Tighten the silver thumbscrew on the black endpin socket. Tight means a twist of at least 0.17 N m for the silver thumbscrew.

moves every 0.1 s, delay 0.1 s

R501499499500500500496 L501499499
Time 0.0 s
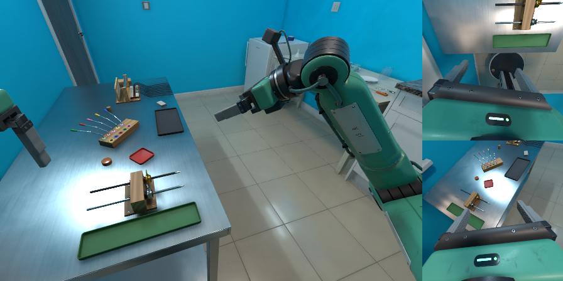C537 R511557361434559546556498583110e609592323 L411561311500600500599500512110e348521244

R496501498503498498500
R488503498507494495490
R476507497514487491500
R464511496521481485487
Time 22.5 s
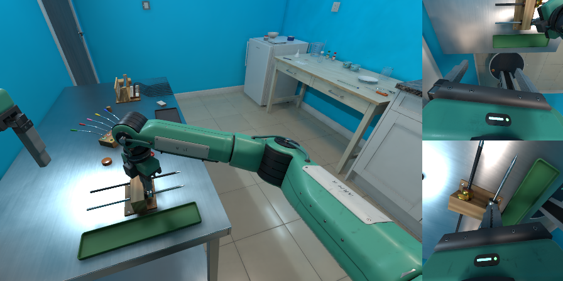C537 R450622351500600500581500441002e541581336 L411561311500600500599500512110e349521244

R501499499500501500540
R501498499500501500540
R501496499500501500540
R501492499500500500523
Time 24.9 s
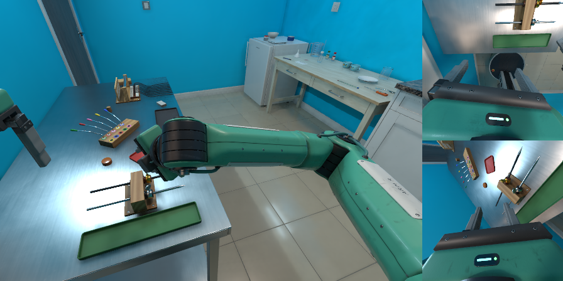C537 R458584343445564554555576465050e573578339 L411561311500600500599500512110e349521244

hold
hold
hold
hold
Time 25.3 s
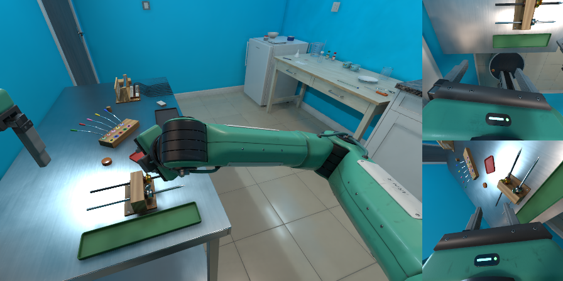C537 R458585343445564554555576465050e573578339 L411561311500600500599500512110e349521244

hold
hold
hold
hold
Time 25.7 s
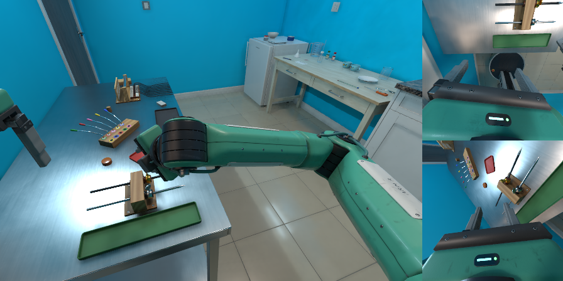C537 R458585343445564554555576465050e573578339 L411561311500600500599500512110e349521244

done
